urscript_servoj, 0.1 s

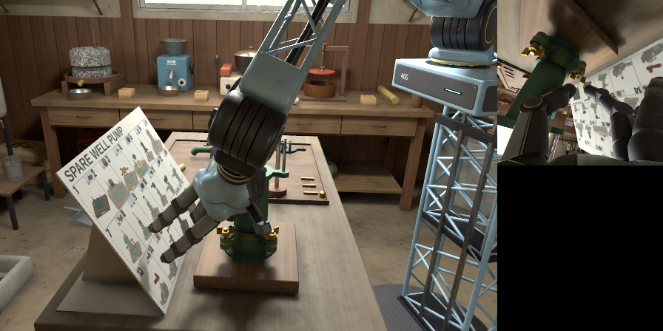R joints -30 65 9 68 -40 74 36, 755 313 1012, 3 -60 -80, 94 29 -18, 14, tips 0 -20 176, 30 122 159, 0 17 178, -30 119 162. Torso joints 707. Base. Camera 859 985 1392, -21 -90 -37, -98 21 2
servoj([-0.5274, 1.1390, 0.1532, 1.1936, -0.7040, 1.2963, 0.6236])
rq_move(232)
set_thumb([0.000, -0.020, 0.176])
set_index([0.030, 0.122, 0.159])
set_middle([0.000, 0.017, 0.178])
set_ring([-0.030, 0.119, 0.162])
set_torso([0.707])
set_base([0.000, 0.000, 0.0000])

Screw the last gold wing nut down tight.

servoj([-0.5331, 1.1090, 0.1525, 1.2642, -0.7585, 1.2274, 0.5688])
set_thumb([0.000, -0.019, 0.175])
set_index([0.030, 0.126, 0.155])
set_middle([0.000, 0.018, 0.178])
set_ring([-0.030, 0.124, 0.156])
set_base([0.000, 0.000, 0.0001])
